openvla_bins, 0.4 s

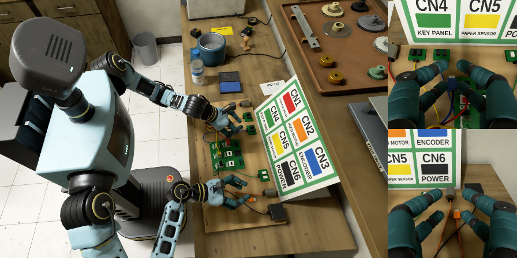R 164 214 752, 96 6 29, 10 85 -51, 26, tips 19 -21 131, 19 21 131, -19 21 131, -19 -21 131. L 166 -12 874, 74 28 61, 11 85 -51, 10, tips 19 13 131, 19 -13 131, -19 -14 131, -19 14 131. Base. Camera 879, -7 -51 -86

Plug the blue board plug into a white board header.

128 129 128 128 128 128 59 128 128 128 128 128 128 128 128 128 128 128 128 125 157 108 122 80 158 25 128 128 128 128 128 128 128 129 128 128 127 128 128 128 128
